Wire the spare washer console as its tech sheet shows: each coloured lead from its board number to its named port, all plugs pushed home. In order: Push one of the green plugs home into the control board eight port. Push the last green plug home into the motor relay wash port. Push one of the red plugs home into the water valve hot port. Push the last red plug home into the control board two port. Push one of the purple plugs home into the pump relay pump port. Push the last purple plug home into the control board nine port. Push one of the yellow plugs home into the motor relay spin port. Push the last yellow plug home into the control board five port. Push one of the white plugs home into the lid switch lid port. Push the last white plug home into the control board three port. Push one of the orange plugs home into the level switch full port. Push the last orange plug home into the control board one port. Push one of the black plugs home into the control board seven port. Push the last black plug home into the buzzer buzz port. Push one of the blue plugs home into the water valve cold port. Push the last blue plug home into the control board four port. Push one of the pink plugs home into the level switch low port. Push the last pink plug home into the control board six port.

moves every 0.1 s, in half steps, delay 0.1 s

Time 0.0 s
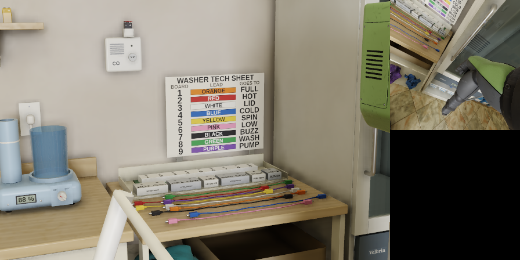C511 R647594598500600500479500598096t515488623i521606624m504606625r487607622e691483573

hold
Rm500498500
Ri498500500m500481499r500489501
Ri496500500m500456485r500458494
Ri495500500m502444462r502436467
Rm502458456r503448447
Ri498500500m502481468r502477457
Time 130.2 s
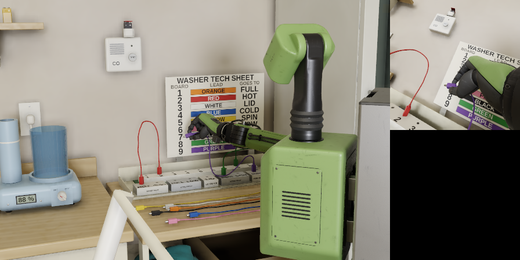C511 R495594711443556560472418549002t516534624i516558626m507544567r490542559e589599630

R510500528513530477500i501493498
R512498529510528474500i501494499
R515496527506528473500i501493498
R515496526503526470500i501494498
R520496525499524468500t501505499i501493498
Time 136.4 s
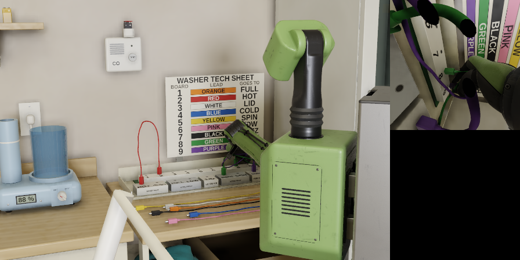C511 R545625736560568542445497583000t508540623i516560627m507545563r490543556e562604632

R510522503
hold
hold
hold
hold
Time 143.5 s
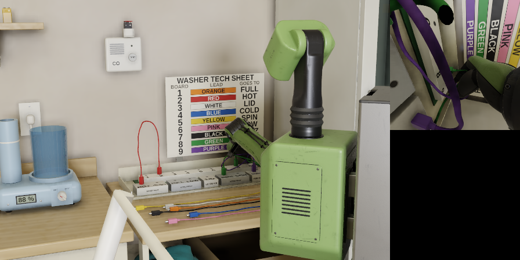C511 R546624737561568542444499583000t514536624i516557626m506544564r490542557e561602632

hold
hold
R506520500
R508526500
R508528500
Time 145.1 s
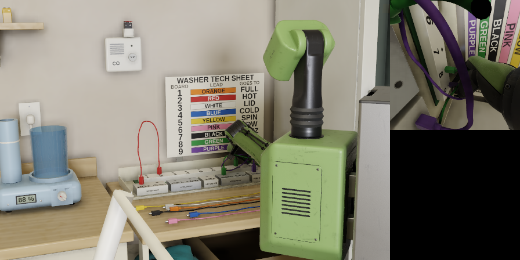C511 R546626737561567543444498583000t511538623i516559626m506545563r490543556e562603632

R509530498
R511530499
R509526498
R505526497
R502526494
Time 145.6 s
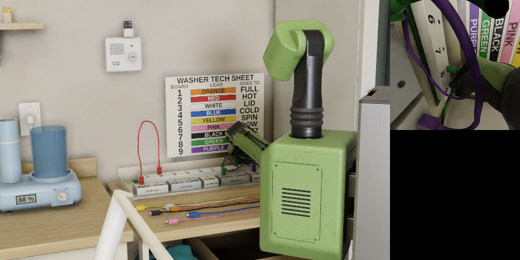C511 R546627737561567543444498583000t511538623i516559626m506545563r490543556e562604632

R503526497
R506524500
hold
hold
hold
hold
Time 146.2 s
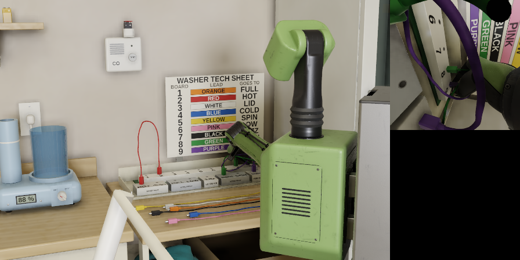C511 R546627737561567542444498583000t510538623i516559626m506545563r490543556e562604632

hold
R504514501t508528487i507466483
R499504502496500499500t506513495i503481492m500498503r500499504
R499498502t504496500i500500498m500499508r500500507
R496492501499498498500t504490501i500507499m500499509r500498509
R489484495t504490501i499508499m500500507
R479472485500498500500t502492501i499508500m500499503
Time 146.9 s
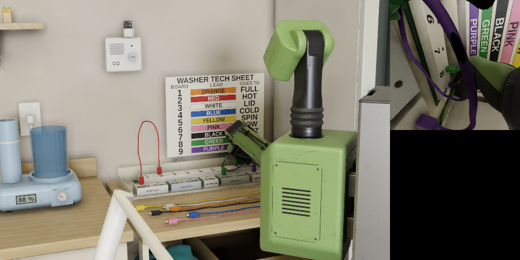C511 R546626737561567542444499583006t514531624i516562625m506544571r490541564e561603632

R471462479t500497501i499503501m500500502
R464452474498498501500t500500501i500500501
R457440470499494502500t500502500
R454432465500492500500
R461440469500494500500
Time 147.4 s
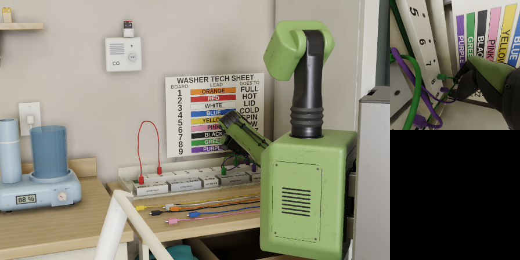C511 R537614731559568544441499581012t515527625i515566626m507543574r490540566e559602632

R472456477500496500500
R485476487500498500500
hold
R500500500500500500500
hold
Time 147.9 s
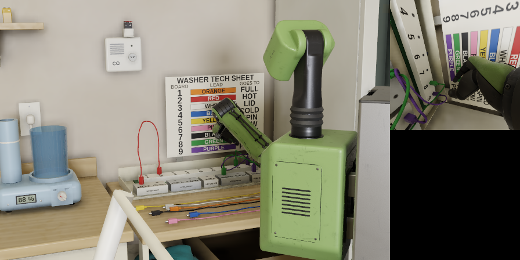C511 R532606727558568545439499579011t515528624i515566626m507543574r490540566e557601632

R500500500
R500490500e500492500
R500476500e500476500
R501458498e500460500
R499446498e500452500
R498444499e498450501
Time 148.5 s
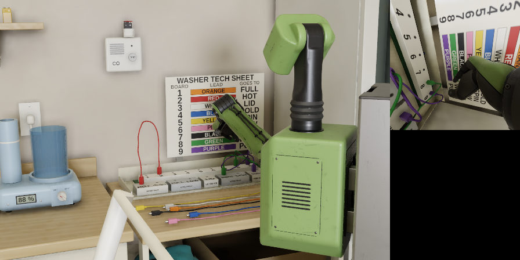C511 R532600727558568545439499579011t515528624i515566626m507543574r490540566e557594632

R500448500e500450500
R500454500e500454500
R500456500e500456500
R500466500e502462499
Re502478499
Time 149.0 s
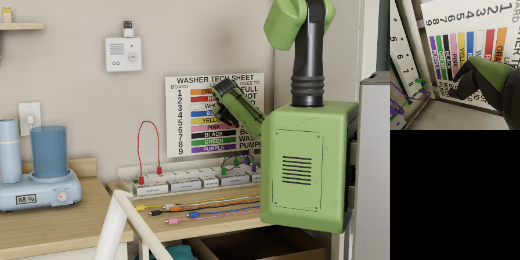C511 R532587727557568545439499579011t515528624i515566626m507543574r490540566e557582632

hold
R498502499
hold
hold
R500496500502500501500
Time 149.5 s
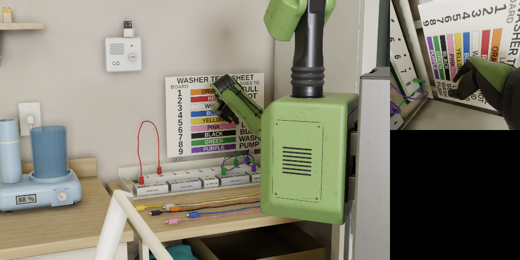C511 R532586727558568545439499579011t515528624i515566626m507543574r490540566e557582632

R500496500
hold
hold
R510506482502506499500
R520516462504512495500
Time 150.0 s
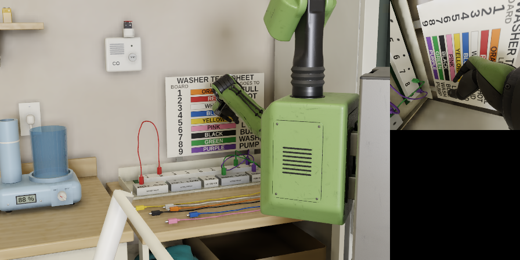C511 R532586726558567545440498580011t515528624i515566626m507543574r490540566e559582632

R529526438505516491500
R535532419508518488500
R539534407508520488500
R539534405508520488500
R539536407508520488500
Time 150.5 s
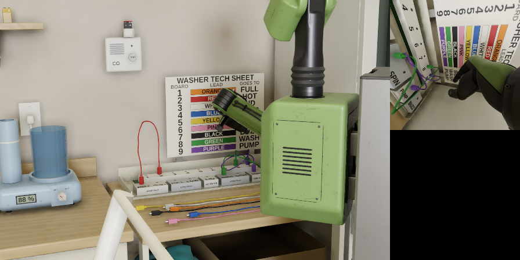C511 R541594706571558540452497588011t515528624i515566626m507543574r490540566e578589629

R538542409508518488500
R538552417507516492500
R536562423504512493500
R534574431500510494500
R533580439497508495500
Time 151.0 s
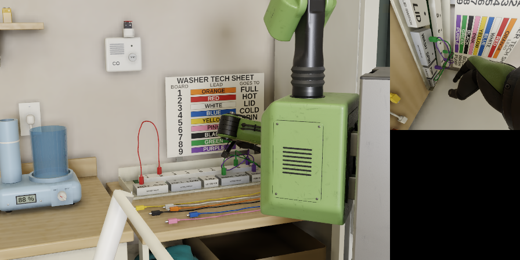C511 R551608685579550535462496593011t515528624i515566626m507543574r490540566e592588626

R530588450494506500500
R527588458493504502500
R520576468494504505500
R512556481494502505500
R505532491
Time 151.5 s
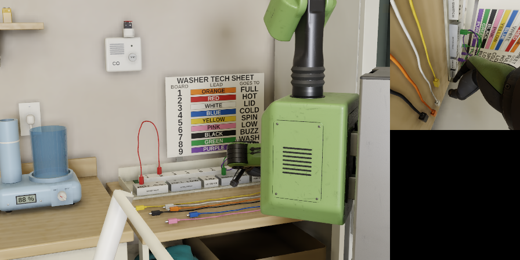C511 R557628675580553530466499594011t515528624i515566626m507543574r490540566e599592621

R501512498499500502500
hold
hold
hold
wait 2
R494510498497502503500
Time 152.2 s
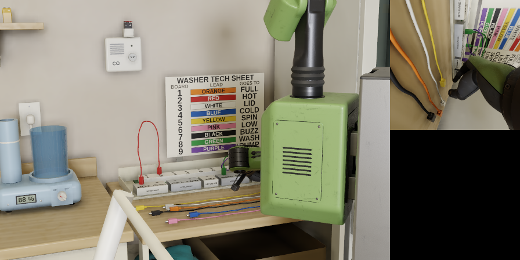C511 R557629675579553530466499594011t515528624i515566626m507544574r490540566e599593621

R490522497495504509500
R490528497497502511500
R494528498497500510500
R496522499
R498514499499500504500
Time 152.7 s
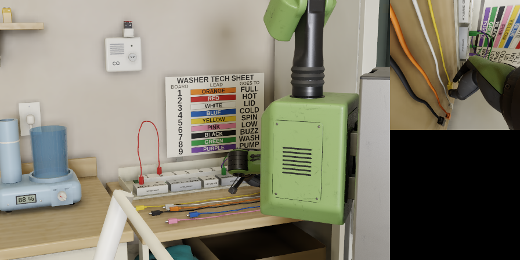C511 R556636674576560527467500594011t515528624i515566626m507543574r490540566e598597619

R498506499
hold
Rt501500500
hold
Rt501503500i500495500
Rt501504500i500494500
Ri501493500
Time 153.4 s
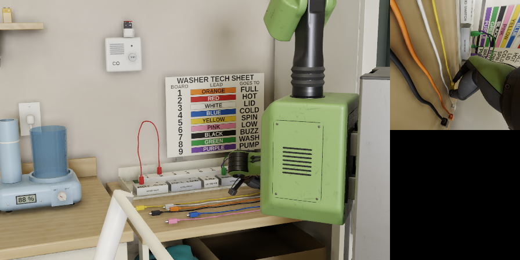C511 R555636674575560527467500594009t513529624i515563626m507544574r490540566e598598619

Rt502505500i501493500
Rt502505500i501494500
Rt502505500i501493499
Rt502501500i501495499
Rt502507499i501492498m500500499
